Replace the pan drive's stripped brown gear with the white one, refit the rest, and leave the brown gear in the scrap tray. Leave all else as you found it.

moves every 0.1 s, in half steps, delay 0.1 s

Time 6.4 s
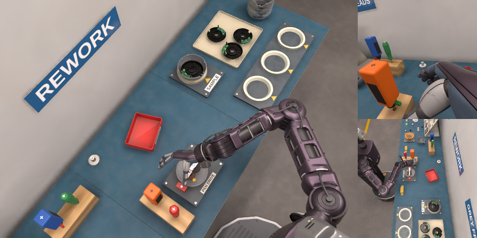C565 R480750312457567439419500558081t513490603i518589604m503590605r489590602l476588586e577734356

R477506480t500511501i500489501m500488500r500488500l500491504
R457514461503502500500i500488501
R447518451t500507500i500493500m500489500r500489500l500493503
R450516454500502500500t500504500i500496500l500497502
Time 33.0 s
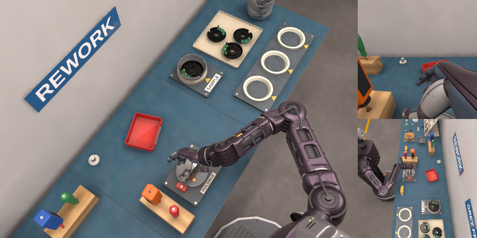C565 R483761320450573454432498573026t513513604i513568605m505537562r491534556l482533551e578737355

R552528528507470491500t500501500i500495500
R549526528509472492500t500502500i500496500
R531516519506482495500t500503500
Rt500505499i500494499r500500499l501500499
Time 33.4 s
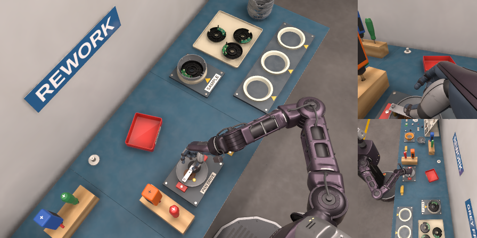C565 R494766326464579450418499558018t513518604i513560605m505537562r491534556l482533551e592733356

R500500497t499500500i500499500
Rt500508498i500492498m500500499r500500499
R500502497t500499500i499502500m501500500
R504516495500502500500
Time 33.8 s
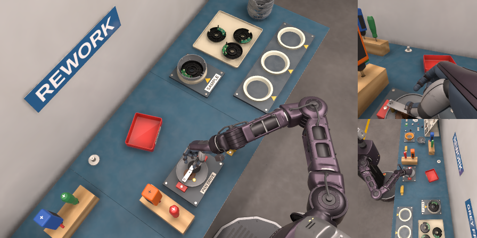C565 R495766326465579450418499557010t513523603i513554604m505537562r491534555l482533550e594732356

R509530492m500500501
R508530493500502500500
R504528495
R501524496
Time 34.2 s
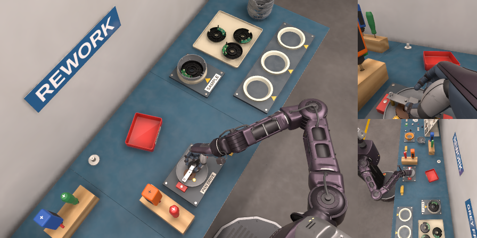C565 R496772325464579450418499558016t513520604i513559605m505537563r491534555l482533550e595734355

R500520497e498502499
R500512497
hold
hold
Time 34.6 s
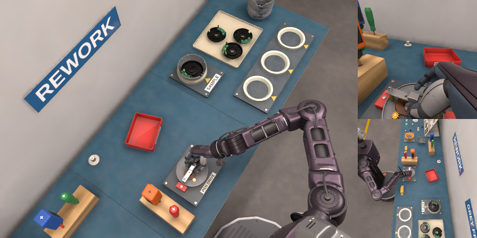C565 R496775325464579450418499558016t513520604i513559605m505537563r491534555l482533550e595736355

Rt500504500i500496500
hold
hold
Rt500503500i500496500
Rt500503500
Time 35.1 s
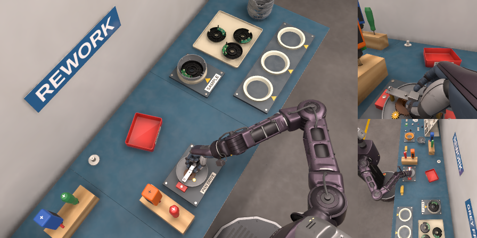C565 R496775325464579450418499558010t513523604i513555605m505537563r491534555l482533550e595736355

Ri500496500
Rt500503500i501496500
Rt500503500i501496500
Rt500501500i500499500
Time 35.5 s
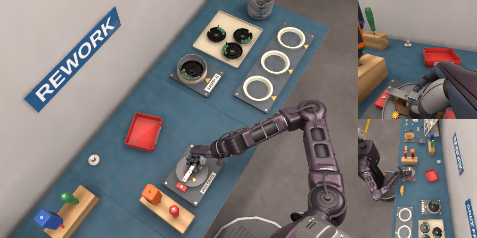C565 R496775325464579450418499558006t513526604i513551605m505537563r491534555l482533550e595736355

Rt500503499i500497499m500500499
Rt501507498i501492497m500500497r500500498l500500499
Rt501511497i502489496l500500498
Rm500500497r500500497
Rt501511497m500500497l501500498
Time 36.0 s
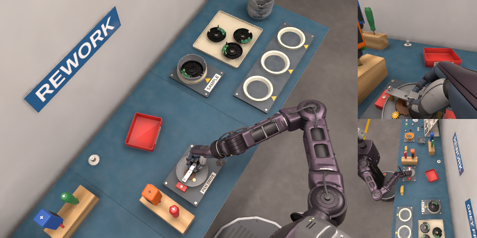C565 R496775325464579450418499558004t513527604i513549605m505537560r492534554l482533549e595736355

Rr500500498l501500498
Rm500500497r500500498
Rr500500498l500500498
R500498500
R500494500m500500498r500500498l500500498
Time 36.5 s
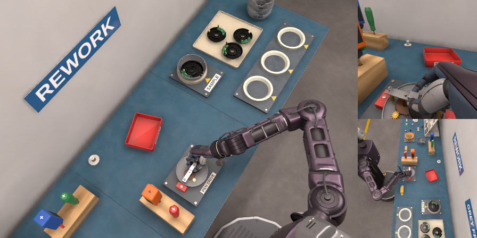C565 R496775325464579450418500558003t513528604i514550605m505537556r492533550l482533545e595736355

R500490497
R500486497
R500486497m500501498r500501499l500501499
R498484499
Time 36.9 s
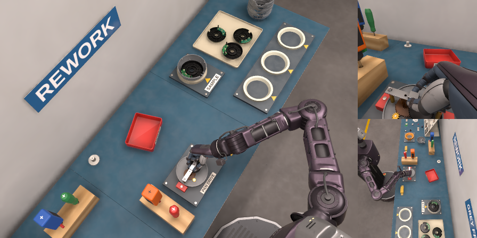C565 R496774325464579450418500558003t513528604i514550605m505537554r492533549l482533544e595735355

R498486499
R500492497
Rr500501499l500501499
hold
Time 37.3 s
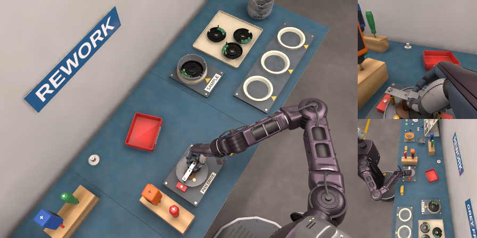C565 R496771325464579450418500558004t513528604i514550605m505538553r492534548l482534543e595734355

hold
R483498509501502498500
R467498520
R462498523500502497500
R463500522501504496500
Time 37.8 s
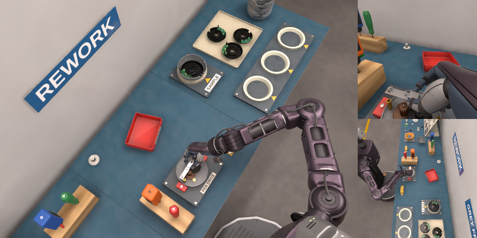C565 R493771327464579451419500558004t513528604i514550605m505538553r492535547l482535542e592734356

R467504520
R472510516
R484522511
R495530504
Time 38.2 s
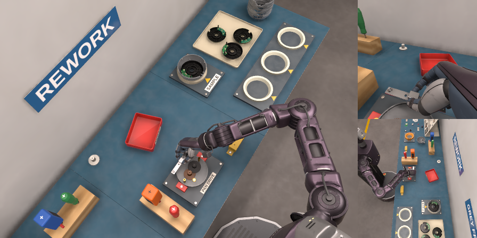C565 R486772332465580451420501560004t513528604i514550605m505538553r492535547l482535542e586734356

R498534499
R500536497
R500528497
R501518498t502511497r499501500
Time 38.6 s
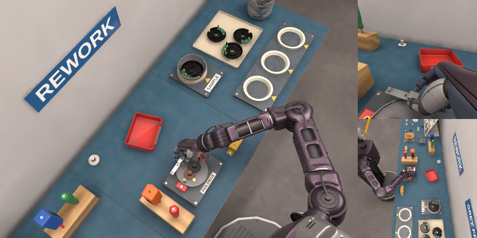C565 R485779333465580451420501560004t513528604i514550605m505538553r492535547l482535542e585738355

hold
hold
hold
Rt502508498i501492498
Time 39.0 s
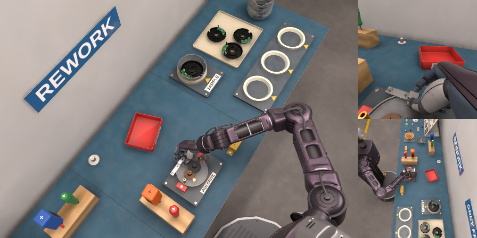C565 R485782333465580451420501560004t513528604i514550605m505538553r491536547l482535542e585739355

Rt500503499i500497499
Rt500499500i500501500
R500500497t500497500i500503500
Rt500495500i500505500
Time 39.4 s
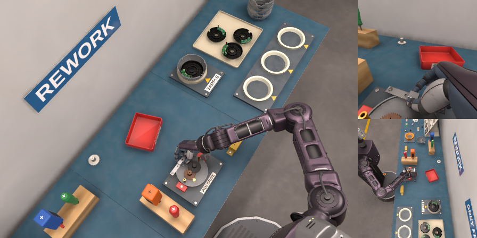C565 R485782333465580451420501560005t513527604i513551605m505538553r491536547l482535542e585739355

Rt500493500i500507500m500498503r500500501l500499503
Rt499495500i499505500m500500505r500498505
Ri499503500m500500505r500499504l501498505
R500496497m500500505l500499502
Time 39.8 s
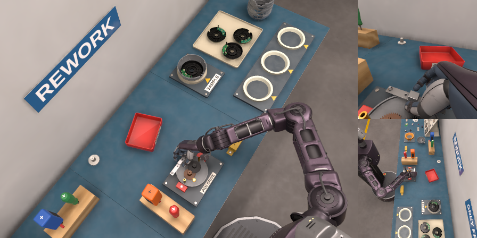C565 R485782333465580451420501560014t513520604i513558605m505537555r491535549l481534544e585739355

R500476497m500499504r501499503l501498503e499482504
R502458497t500498500i500502500m500499503l501499502
R515456494m500500502r500499503
R530466488500498500500l500500501
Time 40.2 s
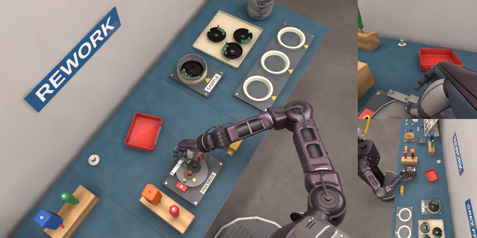C565 R485778333465580451420501560016t513519604i513559605m505536561r492534553l482532548e585736355

R555482482500496503500m500500501
R567496476499494504500
R552510482498494503500l500501501
R523520490
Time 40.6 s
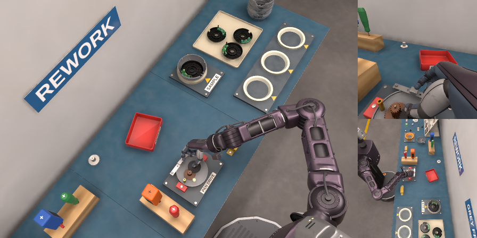C565 R495773330465580451419500558018t513518604i513561605m505536562r492533555l482532549e595734355

R505528494
R500526497
R498516499
hold
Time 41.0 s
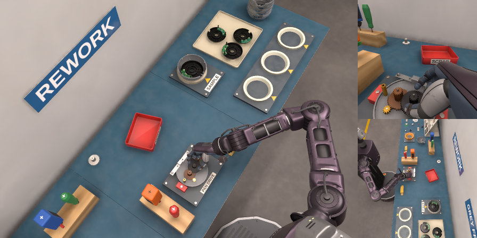C565 R498778328465579449418500557018t513518604i513561605m505536562r492533555l482533550e598736355

hold
Rt500505500i500495500
hold
Rt500505500i500495500
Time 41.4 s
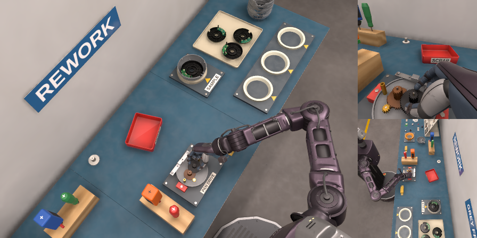C565 R498779328465579449418500557014t513520604i513558605m505536562r492533555l482533550e598736354

Rt500504500i500495500
Rt500504500i500495500
Rt500504500i500495500
Rt500504500i501495500
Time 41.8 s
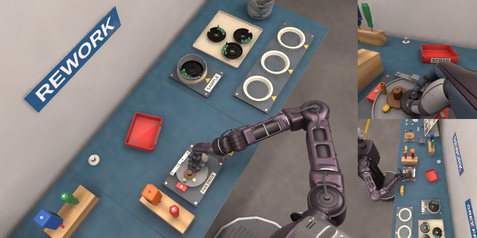C565 R498779329465579449418500557006t513526604i513552605m505536562r492533555l482533550e598736354

Rt500502500i501495500
Rt500502499i500497499
Rt501507498i501493497m500500498r500501499l500500499
Rt501509497i501493497m500500497r500500497l501500498
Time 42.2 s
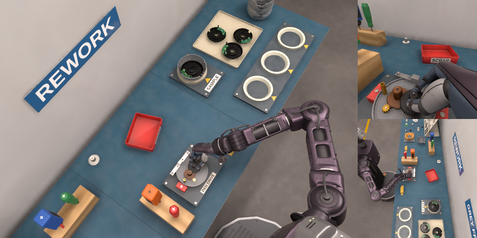C565 R498779329465579449418500557004t513526605i513550606m505536562r492533555l482533550e598736354

Ri501493498
Rm500500497r500500498l501500498
Rr500500498l500500498
Rt500507498m500500497r500500498l500500498
